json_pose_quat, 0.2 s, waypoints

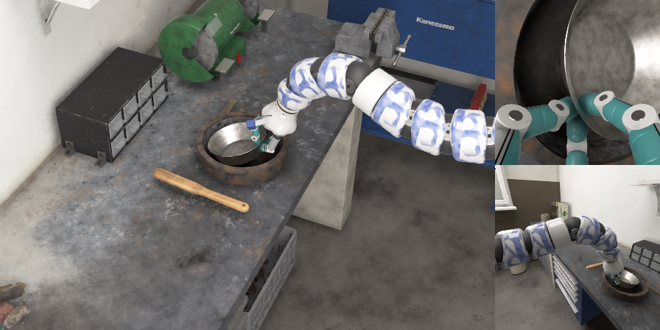R 890 -256 67, 39 -2 -92, 43 -88 20, 1, tips 0 -6 145, 9 4 147, -8 4 144. Camera 290 1172 1400, 30 -68 -67, -91 -41 0
{"arm": {"position": [0.890, -0.256, 0.067], "rotation": [0.059, 0.950, 0.240, 0.189], "gripper": 0.001, "thumb": [0.000, -0.006, 0.145], "index": [0.009, 0.004, 0.147], "middle": [-0.008, 0.004, 0.144]}}

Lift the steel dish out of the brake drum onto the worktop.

{"arm": {"position": [0.889, -0.258, 0.101], "rotation": [0.083, 0.937, 0.238, 0.241], "gripper": 0.000, "thumb": [0.000, 0.004, 0.139], "index": [-0.009, -0.009, 0.133], "middle": [0.005, 0.002, 0.138]}}
